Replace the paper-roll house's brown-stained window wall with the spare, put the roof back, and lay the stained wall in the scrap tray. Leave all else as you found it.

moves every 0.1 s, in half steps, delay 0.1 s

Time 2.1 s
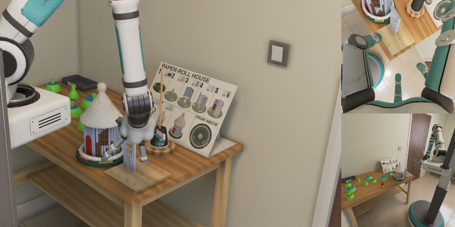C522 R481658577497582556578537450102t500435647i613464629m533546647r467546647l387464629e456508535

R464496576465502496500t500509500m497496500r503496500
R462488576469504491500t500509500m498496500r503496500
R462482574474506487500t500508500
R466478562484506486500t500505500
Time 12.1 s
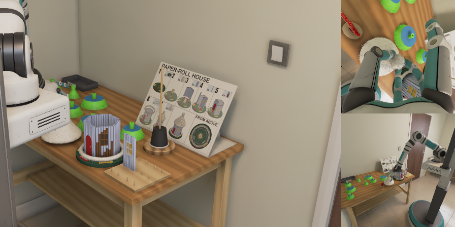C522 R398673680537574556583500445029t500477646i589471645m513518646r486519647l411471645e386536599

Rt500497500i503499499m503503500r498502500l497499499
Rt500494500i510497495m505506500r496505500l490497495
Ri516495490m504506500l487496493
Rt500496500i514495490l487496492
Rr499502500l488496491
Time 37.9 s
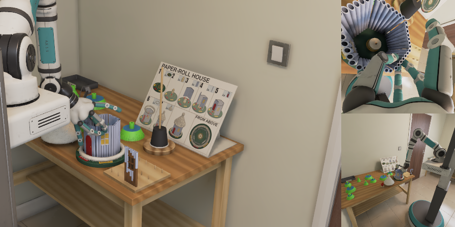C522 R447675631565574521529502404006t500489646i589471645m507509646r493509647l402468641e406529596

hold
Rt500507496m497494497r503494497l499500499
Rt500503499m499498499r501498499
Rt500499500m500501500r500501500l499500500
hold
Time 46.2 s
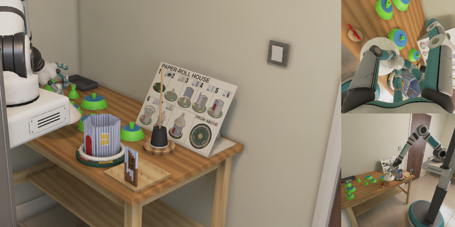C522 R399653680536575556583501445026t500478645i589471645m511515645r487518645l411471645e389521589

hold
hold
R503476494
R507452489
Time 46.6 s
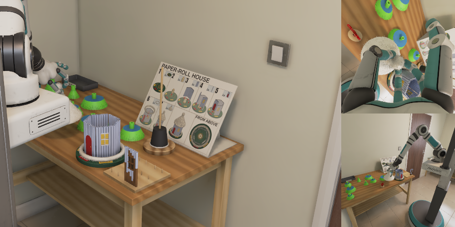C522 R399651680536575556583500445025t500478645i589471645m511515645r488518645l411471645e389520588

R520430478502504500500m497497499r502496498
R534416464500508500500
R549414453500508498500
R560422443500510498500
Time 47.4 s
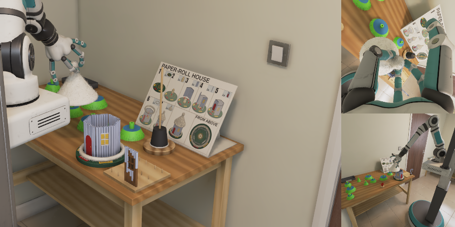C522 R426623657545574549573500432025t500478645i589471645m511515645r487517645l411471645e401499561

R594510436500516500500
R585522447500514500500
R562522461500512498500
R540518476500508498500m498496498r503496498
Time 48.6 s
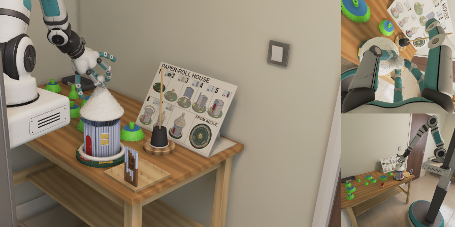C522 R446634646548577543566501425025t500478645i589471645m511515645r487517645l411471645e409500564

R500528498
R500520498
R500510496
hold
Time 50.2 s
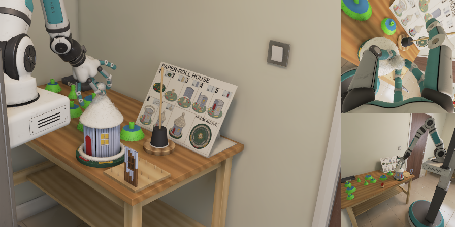C522 R445639646547577543566502425030t500475645i589471645m512517646r486519645l411471645e410503569

Rt500496501i512496494m504506501r497504501l488496494
Ri513496492m504506501r497504501l487496492
Rt500498501i513496492l487496492
Ri511497492l488496491
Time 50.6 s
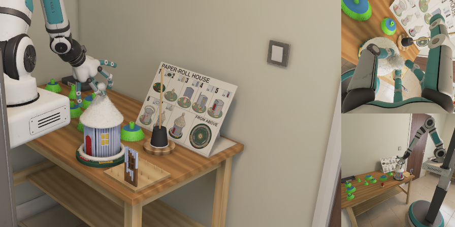C522 R445639646547577543566502425040t500472646i600467639m516522646r484523646l400468639e410503569

Ri510497492l490496492
Rl493498494
hold
R500494496t500501500i504499496m499499500r500499500
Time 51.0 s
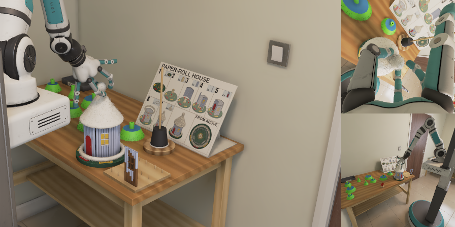C522 R445639646547577543566502425043t500471646i609465633m517524646r483524646l389464631e410503569

R493480491r501499500
R486464479500502500500t500505498i502500498m497496498r503496498l502500501
R483458454500512498500t500499500i504499497m500499500r500501500l500500499
R484462427500524498500t500502499i503499497m499498499r501499499l500500499
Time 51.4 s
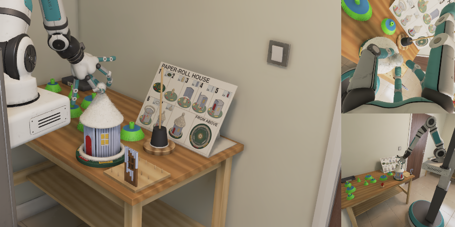C522 R443634643548577543565502424037t500473645i609465633m516522646r484522645l389464631e407499561

R494484410500540500500t500498501i504498496m501501501r499501501l498499498
R506510403500550500500t500501500i502499498m499500500l499500500
R518530406498556498500t500503499i497501502m498497499r502497499l501500501
R527540411498558498500t500507497i494502505m496494497r504494497l506502505
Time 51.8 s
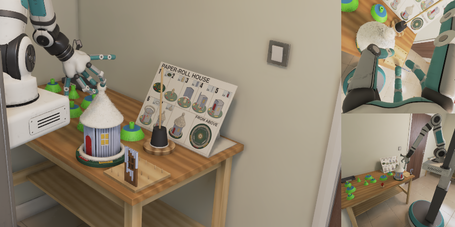C522 R443632624559576526538502408039t500473646i613463629m516522646r483523646l387463629e405497557

R532546420498558498500t500499501i501500499m501501501r500500501l500500499
R539550429498560498500l498499498
R546552441498560498500
R549554449498558498500t500498501l499500499
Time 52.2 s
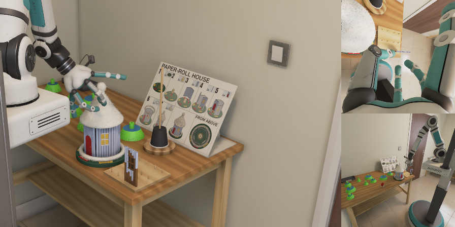C522 R451643606565576496494501400037t500473646i612464630m516521646r484522646l388464630e408503570

R554556456498558498500l499500500
R558558464500556498500
R562558473500554498500
R562556481500552498500
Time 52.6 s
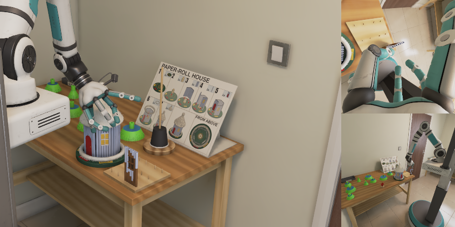C522 R463656597558575468452500412039t500472647i613464629m516522647r484522647l387463628e420516583

R549544489500540498500
R534528494500526500500
R518512496500512500500
hold
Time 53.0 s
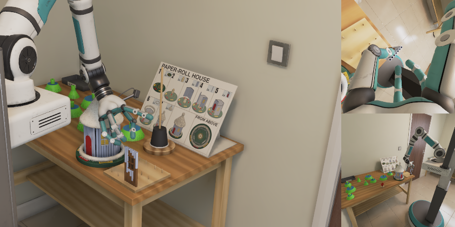C522 R472665595547574453430500429039t500472647i613464629m516522647r484522647l387463629e429524588

hold
hold
R505512493t500502500m499498500r501498500
R511526487t500505500m497496500r503495500
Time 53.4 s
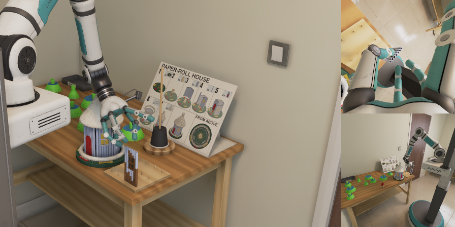C522 R472665595548574453430500429039t500472647i613464629m516522647r484522647l387463629e429525589

R516534482t500508500m495493500r505493500
R518534480t500505500m496496500r504495500
R514530482t500505500m496495500r504495500
R511524487502502500500t500501499m499498499r502498499
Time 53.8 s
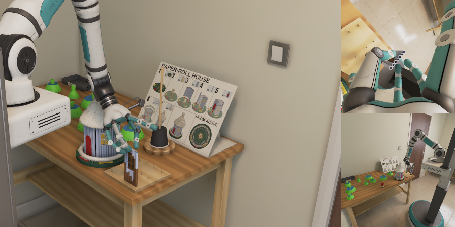C522 R476673591547574453430500429025t500479647i613464629m512517647r488516647l387463629e434530591

R507512491t500505498i498500502m497496498r503496498l502500501
R501504494500500500500t500502500i500499500m499498500r501498500l501500500
Rt500502499i499500500m499498499r501498499l501500500
R500498498t500504498i498501502m497496498r503496498l503501503
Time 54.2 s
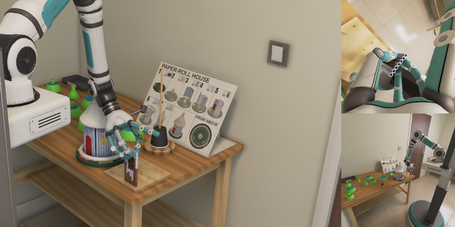C522 R477676590547574452429500429017t500483646i612463630m510514646r490513646l389464630e435532592

Rt500501501i501500499m499499500r501499500l499500499
Rt500502502m498498501r502498501
Rt500501502r501498502
Rt500504501m498497501r502497501
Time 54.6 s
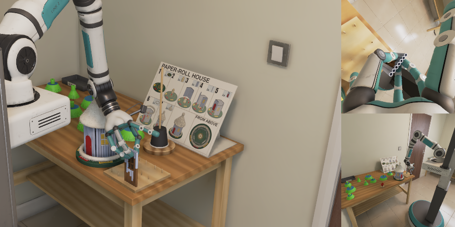C522 R477676590547574453429500429012t500485647i613463629m508511647r492511647l388464629e435532592

Rt500505500m497496500r503496500
Rt500506500m497496500r504495500
Rt500502499m498498499r502498499
Rt500505496i499501501m497496497r503495496l500500501
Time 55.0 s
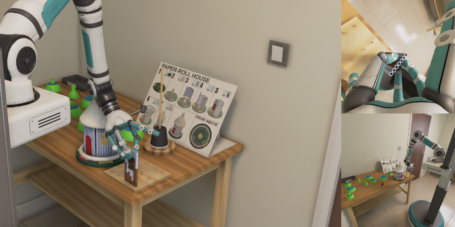C522 R477675590547574453429500429008t500488648i613463629m507510648r493509649l388464629e435532592

Rt500509494i494502505m495493495r505493494l502501502
Rt500512493m494492494r506491493l505502505
Rt500511494i494502505r506492494l506502505
Ri494502505l506502505
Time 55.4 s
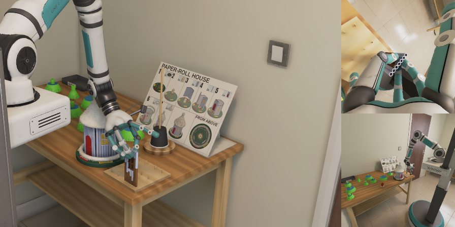C522 R477676590547574453429500429006t500488647i608465633m507509647r494509647l390465632e435532592

Ri494502505m495493495l506502505
Ri494502504l506502505
Ri494502504l506502504
Ri494502504l506502504
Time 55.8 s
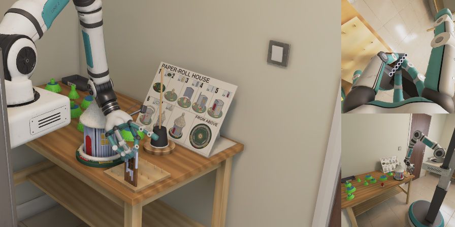C522 R477676590547574453429500429006t500488647i601467638m507509647r494509647l397467637e435532592

R502490498i493502504l507502504
R502482498i493502504l507502504
R500472498i494502503l507502504
R500462496i494502503l507502504
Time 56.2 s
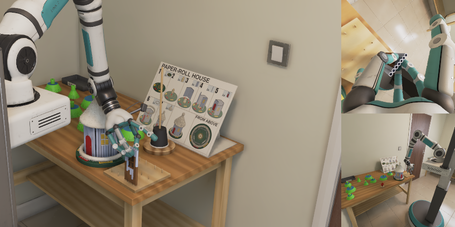C522 R477673590547574453429500429006t500488647i594469643m507509647r494509647l405469642e434529590

R500462496
R502468496
R502480498
hold
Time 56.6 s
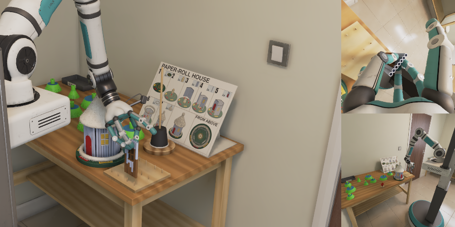C522 R477666590547574453429500429006t500488647i589471645m507509647r494509647l410471645e432524586

hold
R500500498
hold
hold
R505484510500494500500
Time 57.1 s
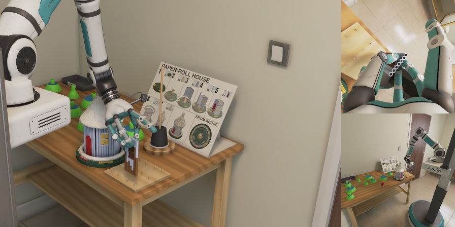C522 R477666590547574453429500429006t500488647i589471645m507509647r494509647l410471645e432524587

R512466523500488500500
R520446540500480498500
R528430553500474498500
R531420561500470498500
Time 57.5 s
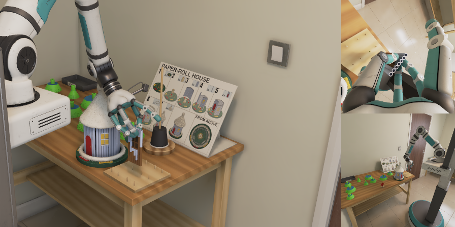C522 R482652601555574461442500418006t500488647i589471645m507509647r494509647l410471645e429517582

R533416565500470498500
R533412567500468498500
R533414565498468498500
R531420561498470498500
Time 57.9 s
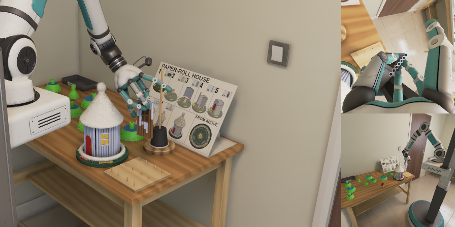C522 R488636615563573473461500408006t500488647i589471645m507509647r494509647l410471645e425509574

R528430553500474498500
R522446538502480498500
R514464523500488498500
R507482511500494500500
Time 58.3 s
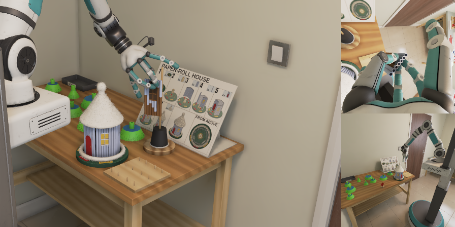C522 R493624625567572483476500403006t500488647i589471645m507509647r494509647l410471645e424506570

hold
hold
hold
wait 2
B501503500
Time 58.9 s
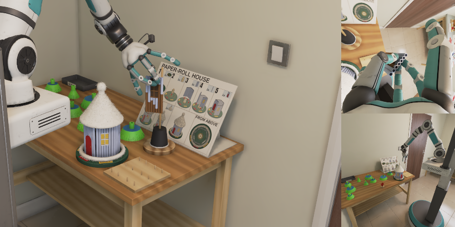C522 R493623626567572484476500403006t500488647i589471645m507509647r494509647l410471645e423506569

B504508500
B507515500
B510521499
B513527499
